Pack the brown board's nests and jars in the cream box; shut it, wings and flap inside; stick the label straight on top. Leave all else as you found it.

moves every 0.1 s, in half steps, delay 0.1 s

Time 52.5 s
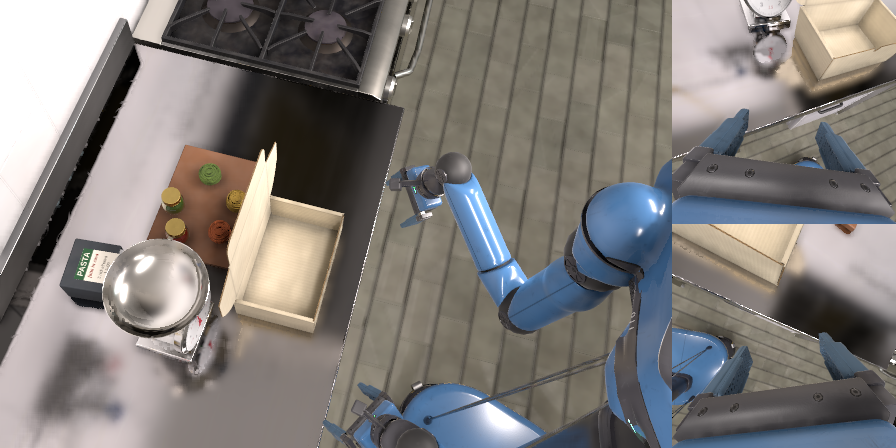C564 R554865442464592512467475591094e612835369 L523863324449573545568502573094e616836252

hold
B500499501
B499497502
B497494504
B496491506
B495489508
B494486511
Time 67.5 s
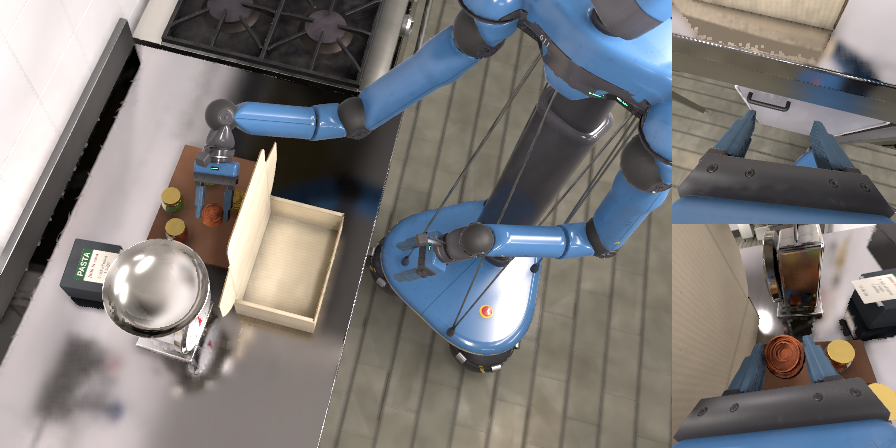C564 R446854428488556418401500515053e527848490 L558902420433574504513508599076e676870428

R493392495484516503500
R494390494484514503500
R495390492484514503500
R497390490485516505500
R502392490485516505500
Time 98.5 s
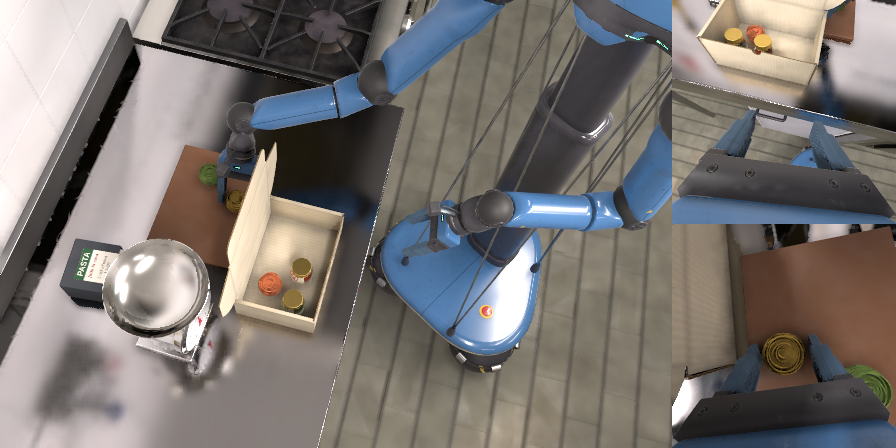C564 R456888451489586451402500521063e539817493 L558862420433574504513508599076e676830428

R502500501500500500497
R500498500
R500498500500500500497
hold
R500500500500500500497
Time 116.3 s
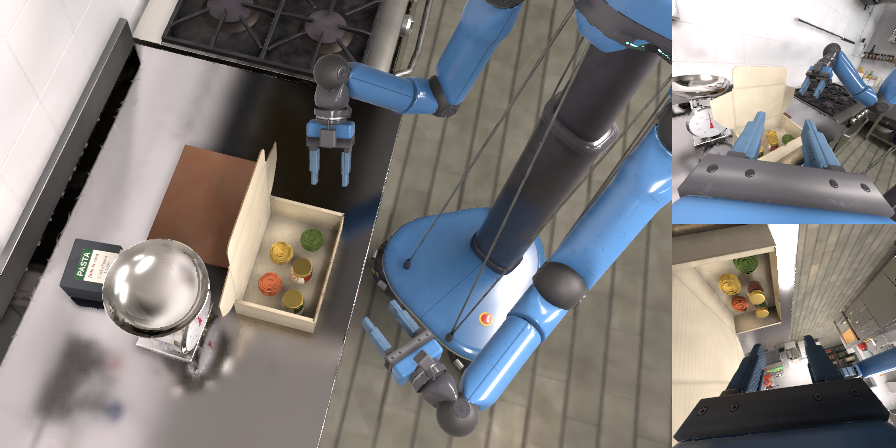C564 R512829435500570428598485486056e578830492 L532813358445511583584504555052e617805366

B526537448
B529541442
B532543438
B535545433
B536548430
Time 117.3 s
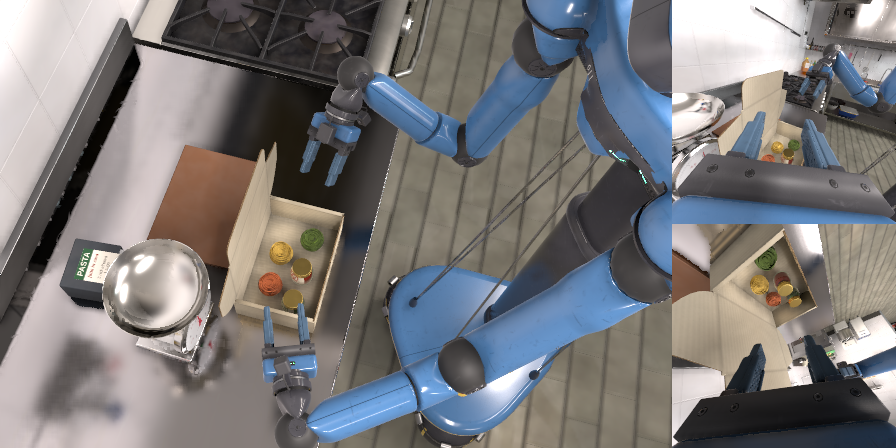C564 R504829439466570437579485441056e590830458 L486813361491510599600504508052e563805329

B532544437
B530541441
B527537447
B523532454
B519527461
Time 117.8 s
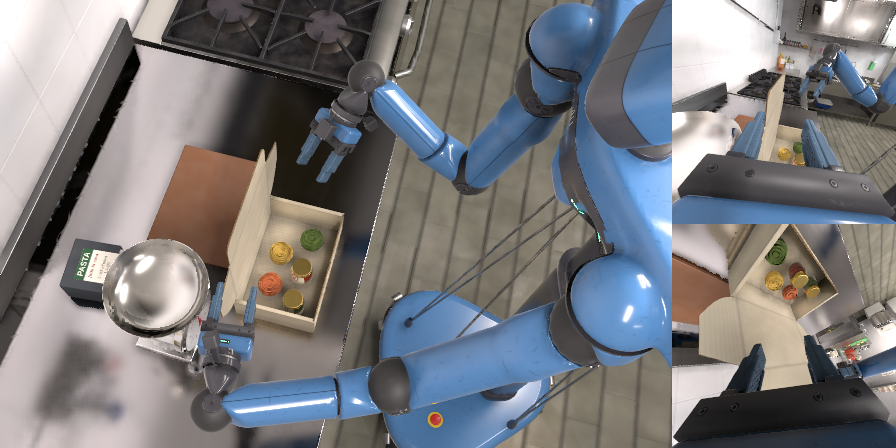C564 R501829442453570447564485424056e590830442 L466813371514510598599503485052e535805322

B515522468
B511516477
B507510486
hold
hold
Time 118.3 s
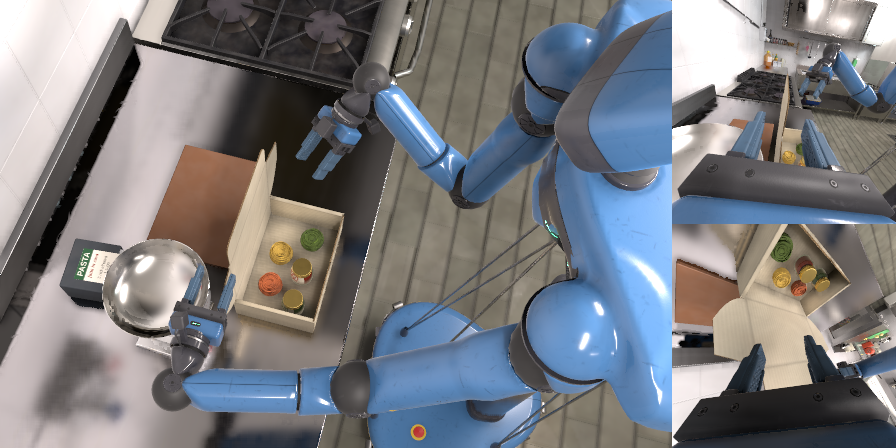C564 R500829444448570451556485419056e589830437 L458814377523510597597503476052e525805321

hold
hold
hold
hold
R502498507501494504500 L498504489501500496500
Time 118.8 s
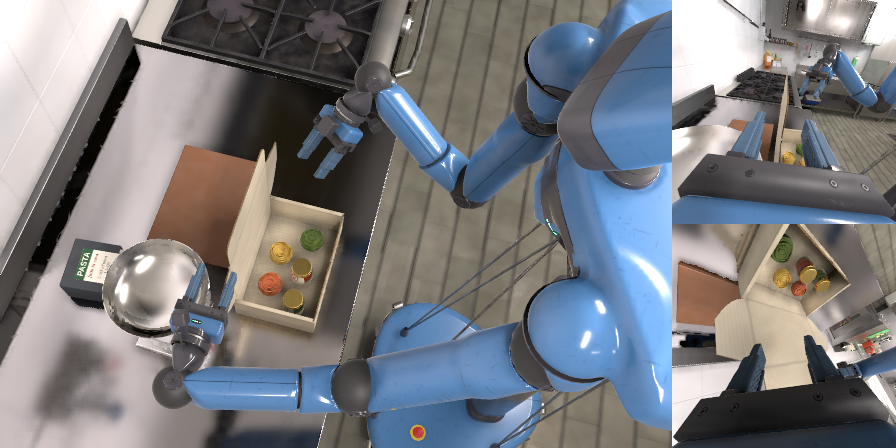C564 R501829445448570451556485419056e589830437 L459813377523511597597504476052e525805321

R507496517503488510500 L499506485504502495500
R512498526506486513500 L504504501
R515500529505484515500 L507502517
R514498526505484515500 L507502515
R510498519504486512500 L502500505
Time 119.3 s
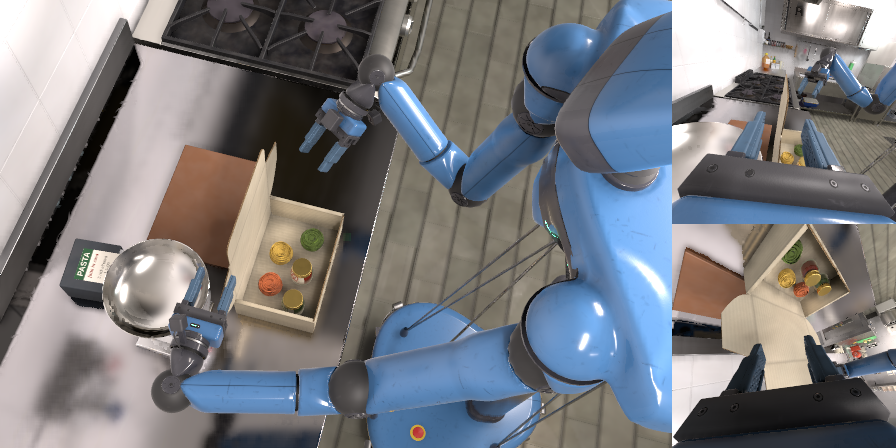C564 R503829450447566447567495426056e589830439 L459814377524508597597502475052e525805322

R499506502502490507500
R489514490501496503500
R491510490
hold
R500500500
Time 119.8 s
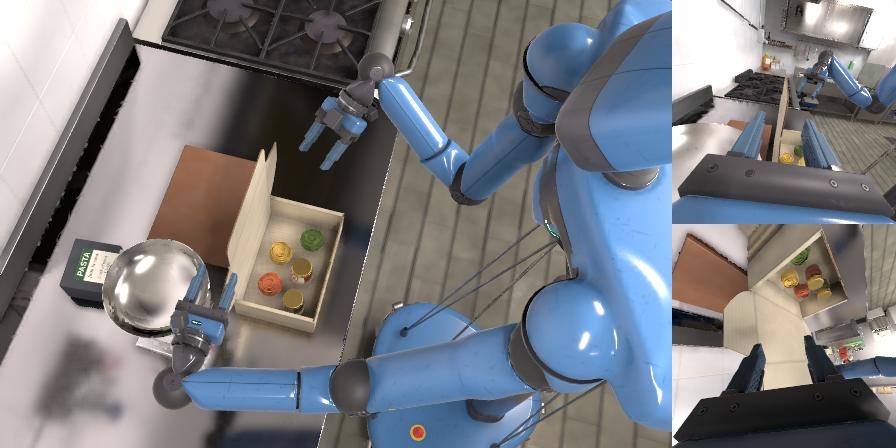C564 R502831451447565445571499430056e589830439 L459815377524508597597502475052e525805322

hold
hold
hold
L506500524500500500492
L513500547500500500484
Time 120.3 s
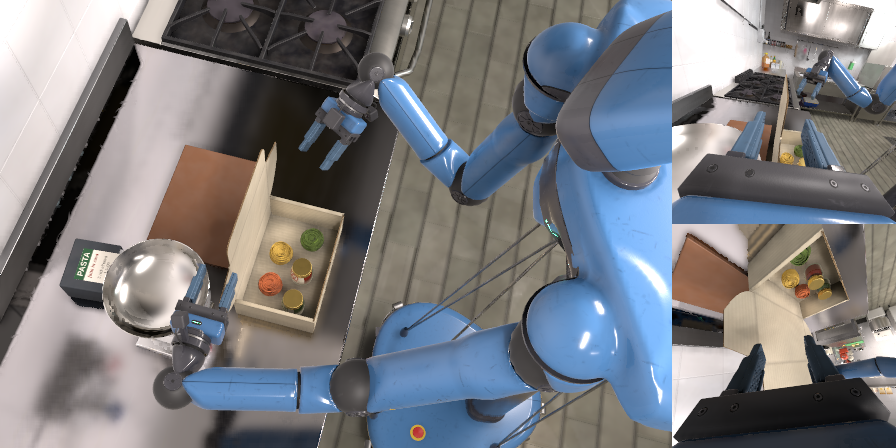C564 R502831451447565445571499430056e589830439 L459814378524509597597502476052e525806323

L518500557
L519500560499500502485
L518500555
L514500543
L507500522
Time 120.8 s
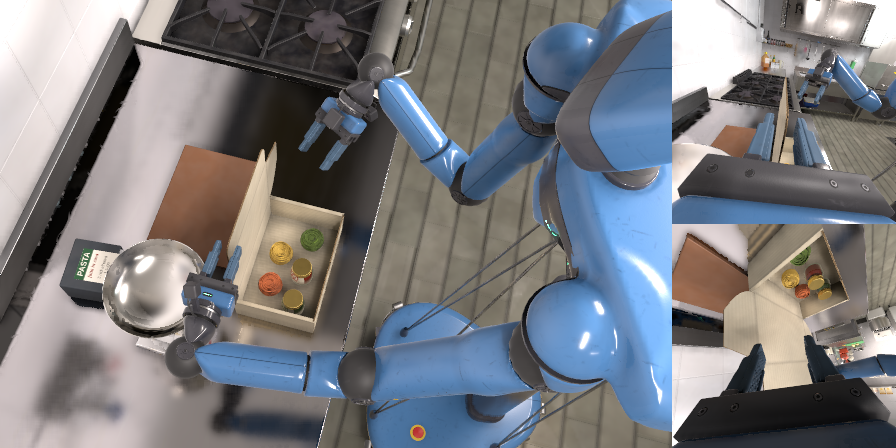C564 R503831451447565445571499430056e589830439 L464815395524509597597502475029e529809329

hold
hold
L501498498502498501471
hold
L502500501500500500500
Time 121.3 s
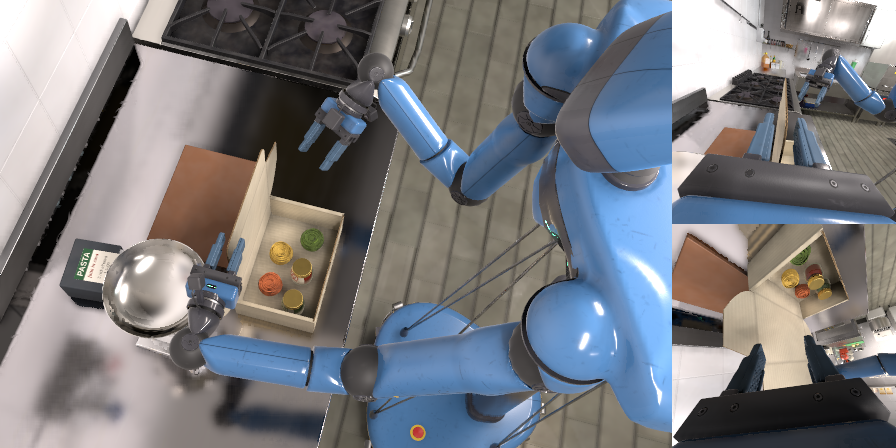C564 R502831451447565445571499430056e589830439 L464815395524508597597503476029e530810329

L500500500
hold
hold
L499498497
L494498481
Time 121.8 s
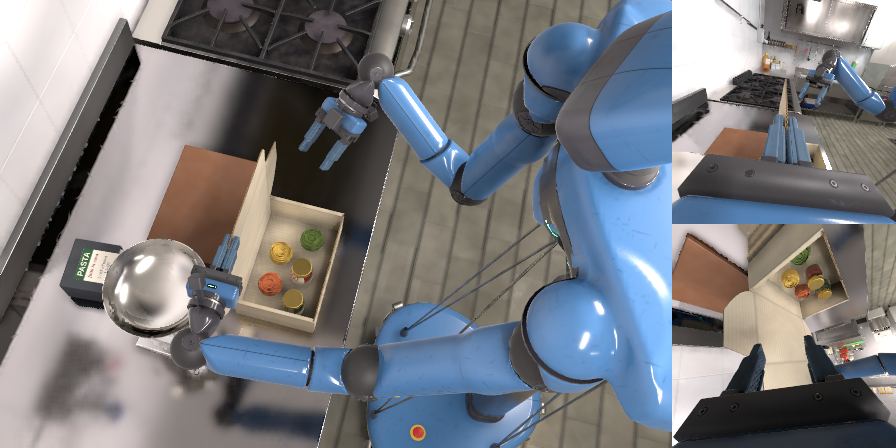C564 R502831451447565445571499430056e589830439 L464815395524509597597502476006e530809329

L491498461
L489500449
R499498497 L489498447
R486498503 L491498454
R469500510500498500500 L491498465
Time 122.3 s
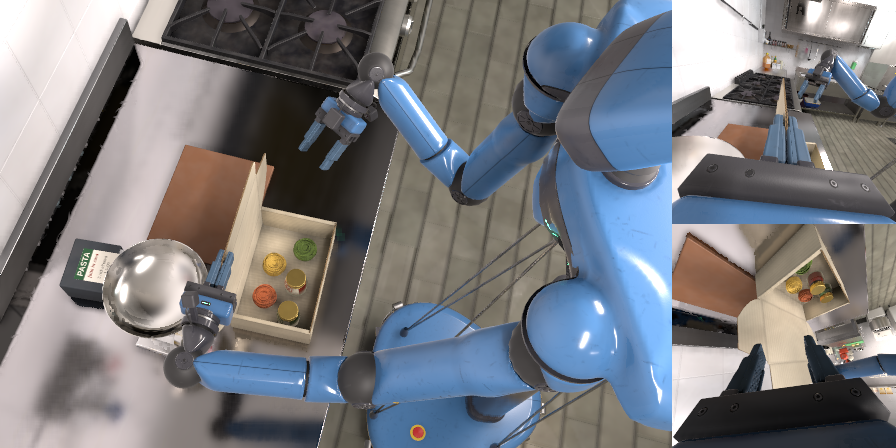C564 R502831451447565445571499430056e588830439 L462815384523509597597503476006e528808324

R457500514 L496498482
R452500517
R453500517
R459498513
R467498509
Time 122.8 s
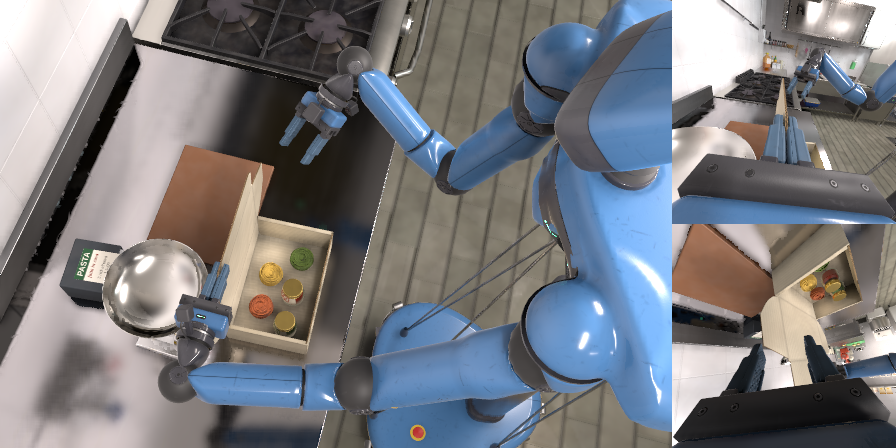C564 R490831455448565444572499431056e578827445 L461815381523509597597502476006e527807323

R476498508
R488498504
hold
hold
hold
hold
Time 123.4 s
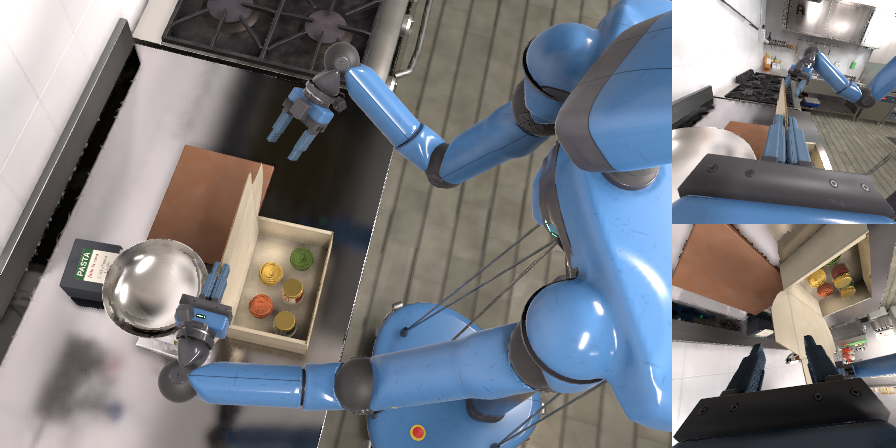C564 R485831456447565445572499431056e576826447 L461815381523509597597503476006e527807323

hold
R502500501 L502498501
hold
R502498501
R502498501
hold
R499502497
R490512488499498502500
R480522478499496502500
R469532468502496501500
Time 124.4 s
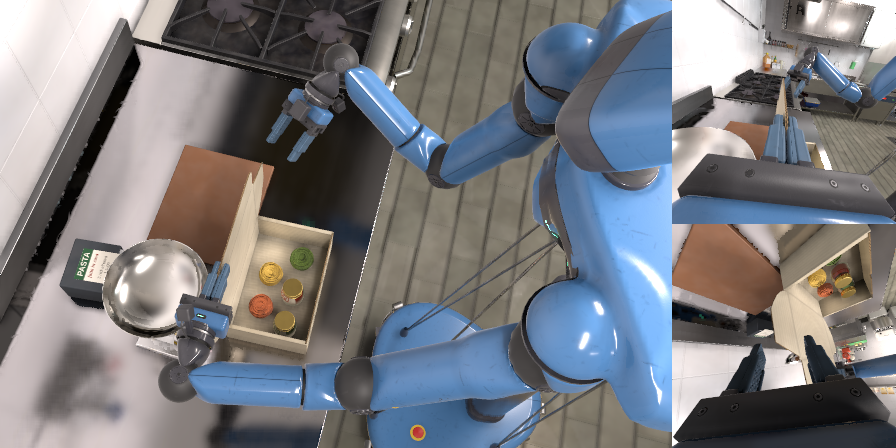C564 R483834454448564444573499432056e575826446 L461815381523509597597503476006e527807323

R464538459502496501492
R469538457499496502500
R481532459499496502477
R500518466
R513508471
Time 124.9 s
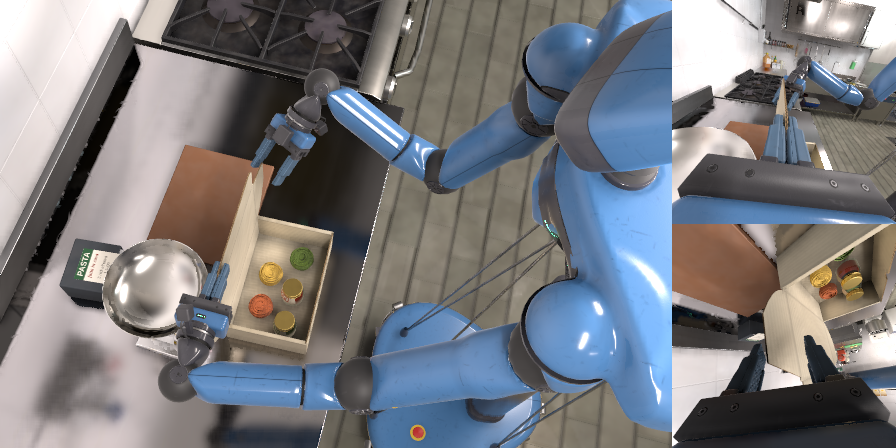C564 R476842444450564442575500434051e575827442 L461815381523509597597502476006e527807323

R513502481
hold
R500500494500500500467 L502498505
hold
hold
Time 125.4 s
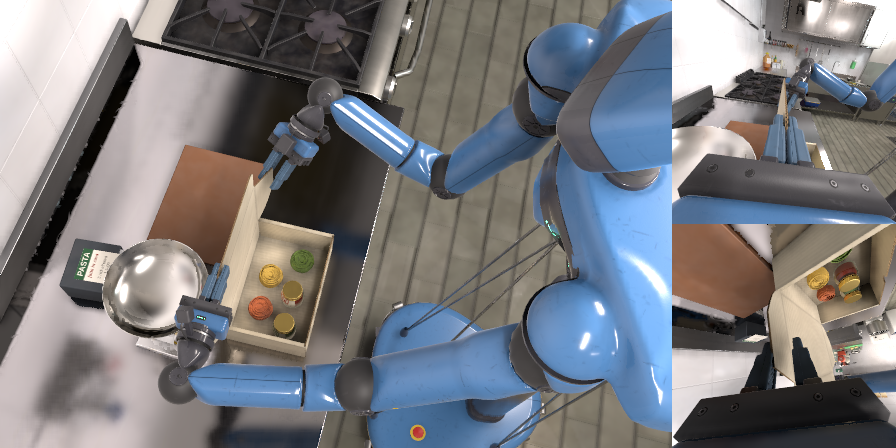C564 R478843442449564443575501433012e577827441 L461814380523509597597503476006e527807323

hold
hold
hold
R500500494 L505500508501502503500
R501500492 L511500506503500510500
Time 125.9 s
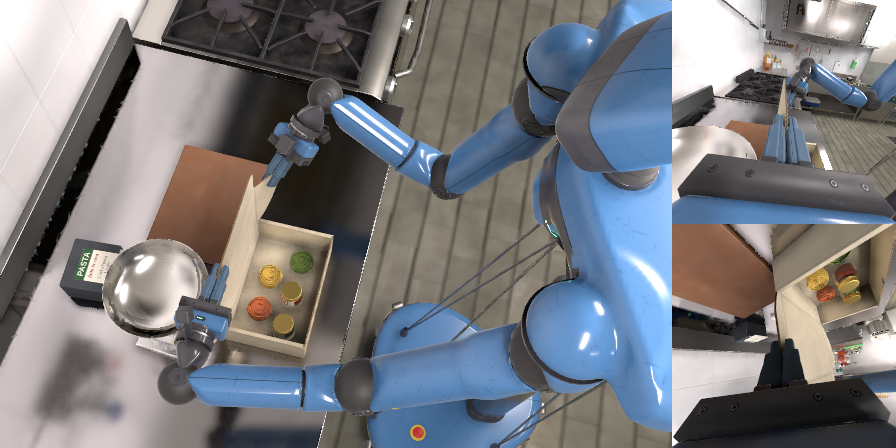C564 R478843441449564443575501434006e577827441 L460814380523509597597503476006e527807323

R502500490 L514502503506498519500
L517504500508496526500
L519504500508496531500
L519504500509496535500
L519506500508498537500
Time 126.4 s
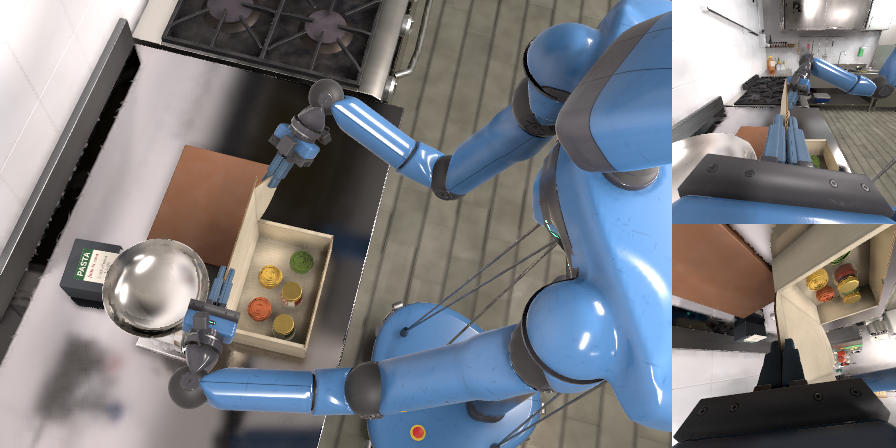C564 R478843441449564443575501434006e578828441 L464815378518509598595525480006e534813322

L518508502507500539500
L518508502507500539500
L518510502507500539500
L516512504507500539500
L516512504507500539500
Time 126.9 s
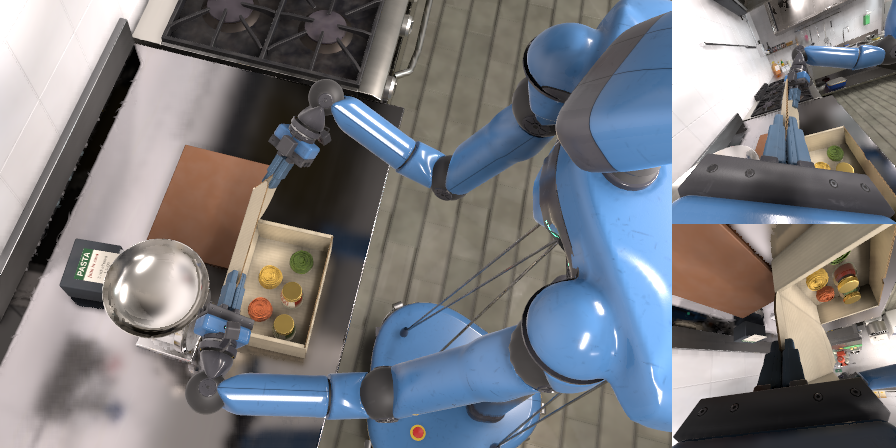C564 R478843441449564443575501434006e577828441 L469817377515507599580558484006e540817321

L516514504507500539500
L513514505505500538500
L513516505505500538500
L511516504507500539500
L511518506507500539500
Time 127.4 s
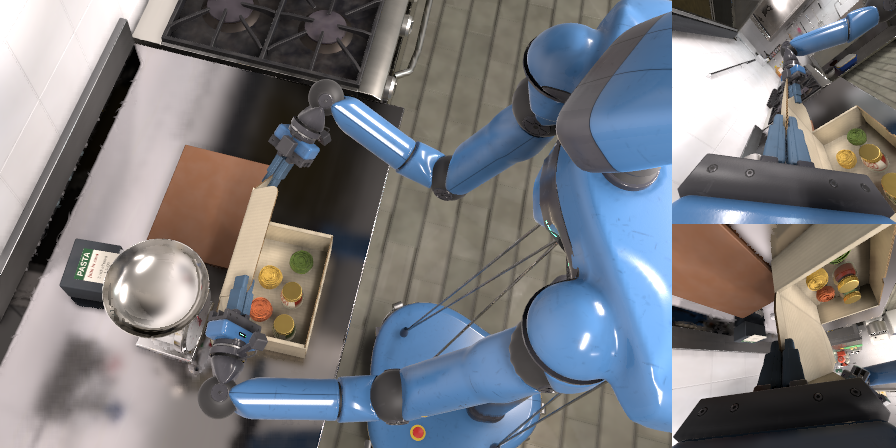C564 R478843440449564443575501434006e577828441 L472821376513505599555582489006e545820321

L509518505505500538500
L509518505505500538500
L506518506507500539500
L506520506508500537500
L504520506506500536500
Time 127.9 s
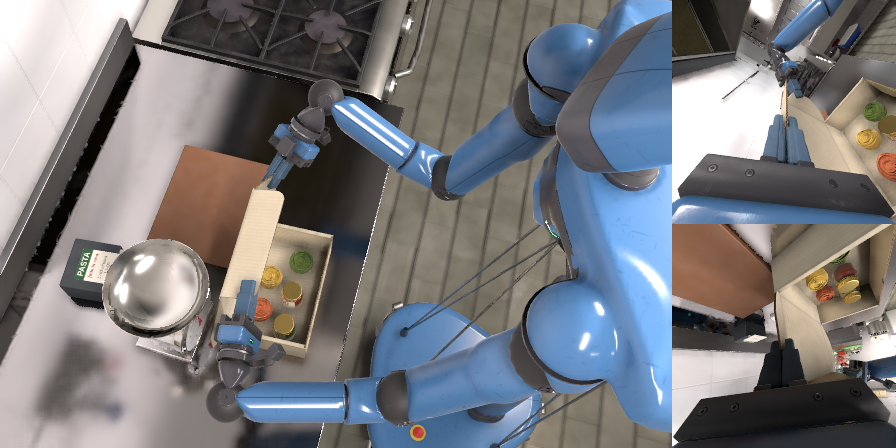C564 R478843441449564443575501434006e577828441 L474825376512502599524597496006e547821321

L504520506505500538500
L502520507507498539500
L500520506508498537500
L499520508506500536500
L497520508505500538500
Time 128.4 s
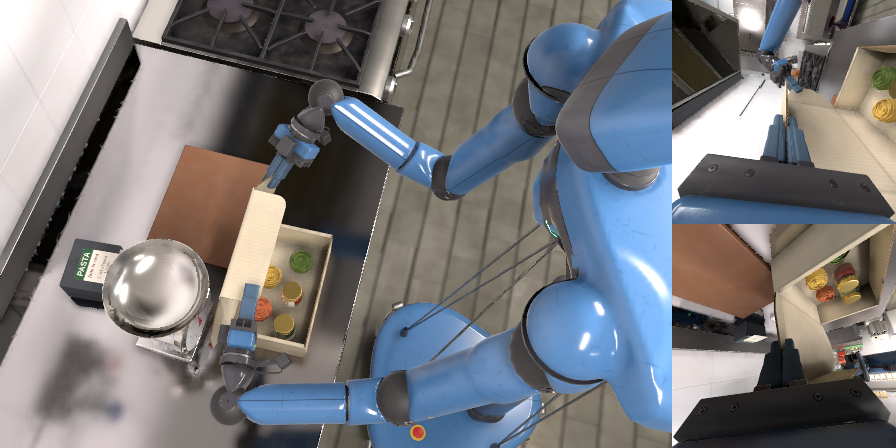C564 R478843441449564443575501434006e577828441 L474830376512498599489599503006e546821321

L497520508505498538500
L495518507506500536500
L493518508506500536500
L493516508507500534500
L495512507505500527500
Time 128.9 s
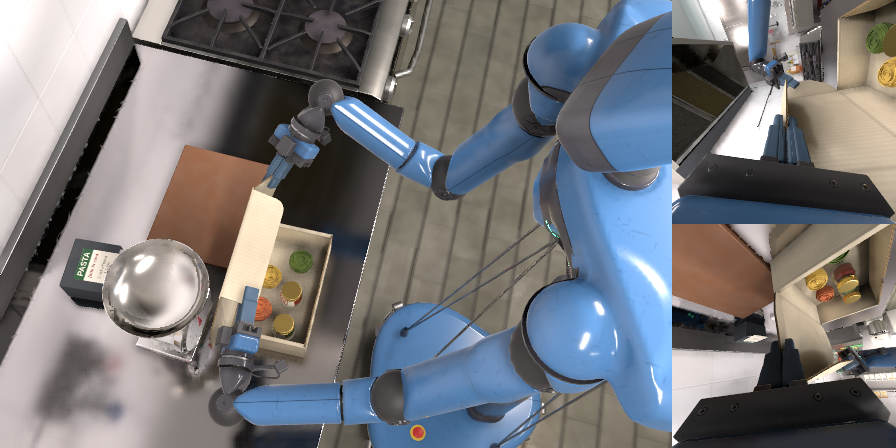C564 R478843441449564443575501434006e577828441 L473835376513496599456589509006e543819321

L495510507503498520500
L498508506502498518500
L500506506502500511500
hold
hold
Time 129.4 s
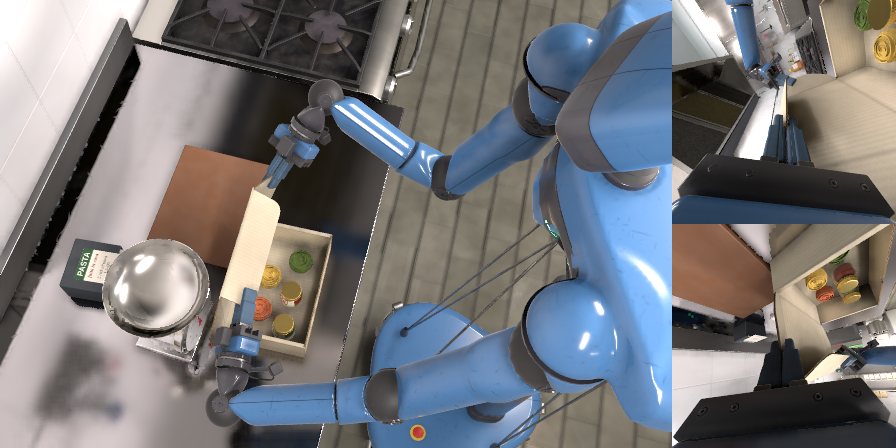C564 R478843441449564443575501434006e577828441 L472837377513495599443581512006e541818321

L500502506499500502520
hold
hold
L502500505
hold
hold
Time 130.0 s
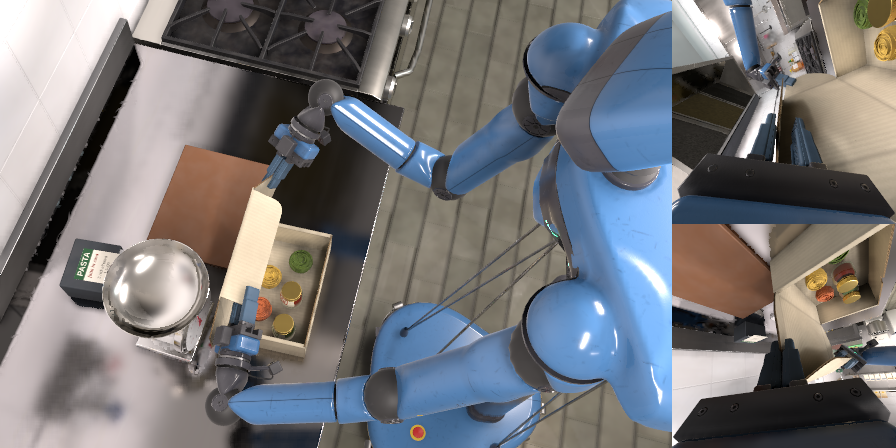C564 R478843440449564443575501434006e577828441 L472837377513495599442581512027e541818321

L501502496500498500505
L506502479494496504500
L513500458488496510508
L516496438482494515500
L518496428479492518500
